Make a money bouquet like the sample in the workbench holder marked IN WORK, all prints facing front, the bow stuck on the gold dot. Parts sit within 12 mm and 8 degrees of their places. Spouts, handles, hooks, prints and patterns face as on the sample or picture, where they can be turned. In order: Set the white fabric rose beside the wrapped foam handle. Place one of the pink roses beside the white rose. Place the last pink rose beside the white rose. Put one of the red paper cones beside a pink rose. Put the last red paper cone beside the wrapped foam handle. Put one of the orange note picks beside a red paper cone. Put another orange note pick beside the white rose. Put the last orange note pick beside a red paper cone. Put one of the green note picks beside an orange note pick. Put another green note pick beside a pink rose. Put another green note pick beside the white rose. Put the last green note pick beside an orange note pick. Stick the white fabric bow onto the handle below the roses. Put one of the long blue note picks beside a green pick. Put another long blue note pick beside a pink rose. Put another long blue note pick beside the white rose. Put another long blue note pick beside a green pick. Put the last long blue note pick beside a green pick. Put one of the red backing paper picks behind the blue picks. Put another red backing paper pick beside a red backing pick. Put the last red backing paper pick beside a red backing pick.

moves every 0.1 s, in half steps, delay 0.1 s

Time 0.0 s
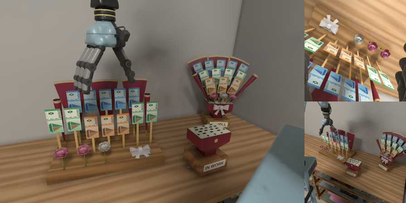C519 R465530385500600500429500430153t500408676i530590678m500590678r470590678e531390321

hold
B497500495
B489500481
B479501464
R507498500 B471501450
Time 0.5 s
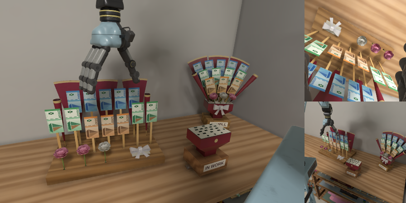C519 R469530386500600500427500431153t500408676i530590678m500590678r470590678e534390321

B466502444
B466502443
B469501450
B476501462
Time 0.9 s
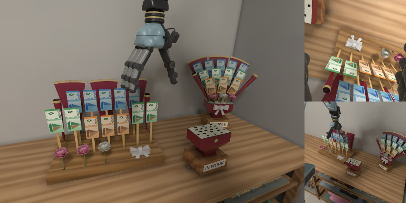C519 R505530389499600500416500446153t500408676i530590678m500590678r470590678e553390314

B486500476
hold
R494502502
hold
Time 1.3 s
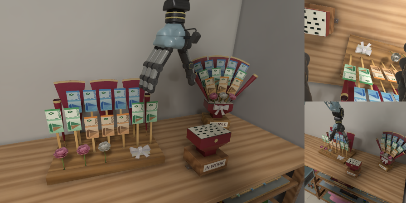C519 R515530388499600500413499451153t500408676i530590678m500590678r470590678e563390309

hold
hold
hold
hold
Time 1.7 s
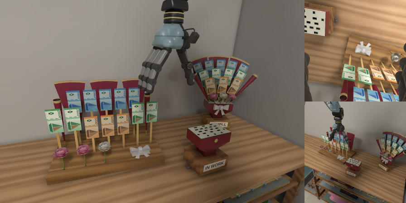C519 R515530388500600500413500451153t500408676i530590678m500590678r470590678e562390309

R500494500
R500486500e500486500
R500476500e500474503
R500466500e500464503
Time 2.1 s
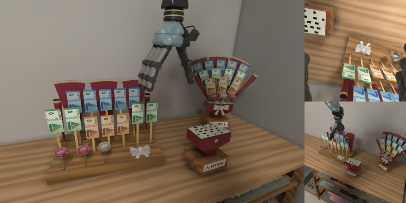C519 R515528388500600500413500451153t500408676i530590678m500590678r470590678e562389309

R500458500e500460500
R500450500e501456494
R500452500e501456494
R500454500e500458497
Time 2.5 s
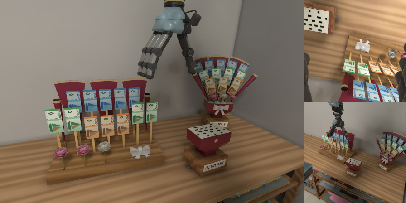C519 R515520388500600500413500451153t500408676i530590678m500590678r470590678e562380309

R500456500e502458499
R500458500e500458500
R500458500e500458500
R500462500e498460501
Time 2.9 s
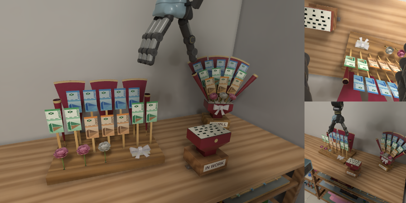C519 R515508388500600500413500451153t500408676i530590678m500590678r470590678e562371308

R500460500e500460500
R500460500e500460500
R500458500e500460500
R500462500e501460502
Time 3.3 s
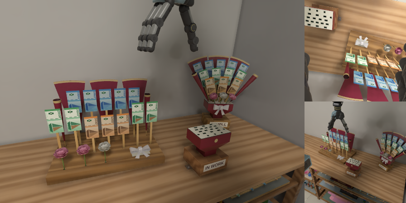C519 R515500388500600500413500451153t500408676i530590678m500590678r470590678e562362308

R500462500e501460502
R502460499e500460500
R500460500e500460500
R500460500e500460500
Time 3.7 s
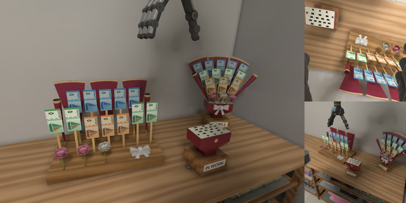C519 R515491388500600500413500451153t500408676i530590678m500590678r470590678e562353308

R500460500e500460500
R500460500e500460500
R500460500e498460501
R500462500e500460503
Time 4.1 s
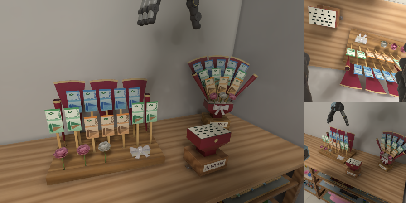C519 R515482388500600500413500451153t500408676i530590678m500590678r470590678e562344308

R500470500e499462506
R500480500e497472507
R500490500e500486503
hold
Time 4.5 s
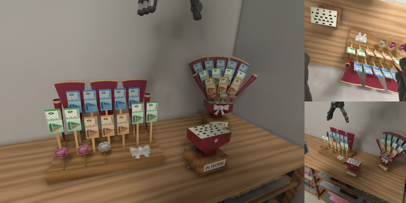C519 R515476388500600500413500451153t500408676i530590678m500590678r470590678e562336309

hold
hold
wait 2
Ri500504499r500504499
Ri500514494r500514494
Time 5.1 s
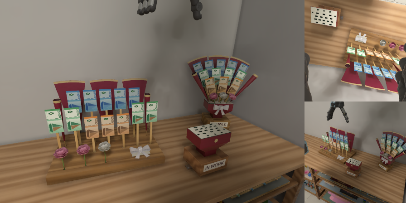C519 R515476388500600500413500451153t500408676i530590678m500590678r470590678e562336309

Ri500522488r500522488
Ri500520488r500520488
Ri500516489r500516489
Ri500513489r500513489
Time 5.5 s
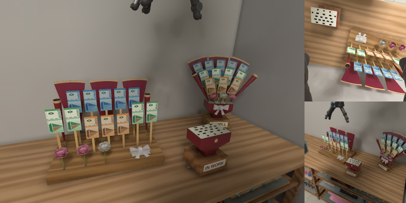C519 R515476388500600500413500451153t500407676i530613667m500590678r470613667e562336309

Ri500510492r500510492
hold
Rt500501500
R497508500t500504500m500496500
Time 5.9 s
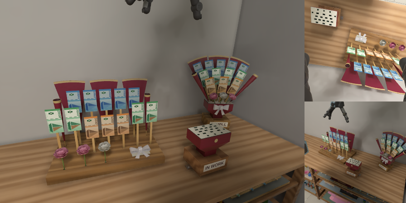C519 R515476388500600500413500451153t500407676i530625657m500590678r470625657e562336309

R492518499500498500500t500507500m500493500
R483532500t500510500m500490500
R476544500501496502500t500510500m500490500
R473554500501494502500t500509499m500490499
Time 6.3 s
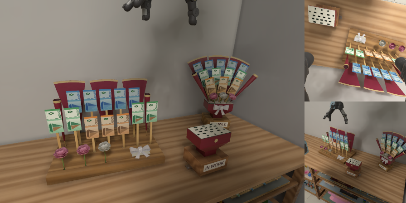C519 R512481388499600500414500450141t500417676i530625657m500581679r470625657e561337312

R470560499501492502500t500508499m500490499
R469562498502492503500t500506500m500490500
R467562499502492503500t500506500m500490500
R469562498502492503500t500507500m500489500
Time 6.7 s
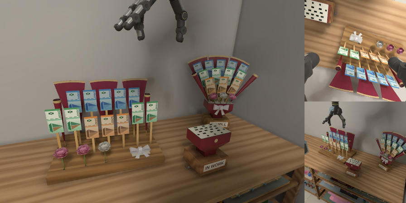C519 R505495388498600501417499445119t500426676i530625657m500568678r470625657e557343321

R468564501504490502500t500508500m500489500
R468562501504490502500t500508500m500489500
R467560499502490503500t500508500m500489500
R469562498502490503500t500509500m500488497
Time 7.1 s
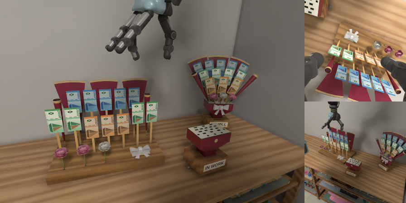C519 R498509388496600502421499439097t500434676i530625657m500554678r470625657e552350330

R469562498502490503500t500509500m500488492
R469562498502488503500t500509500m500495497
R467562499502488503500t500509500m500496494
R468562501503488505500t500509499
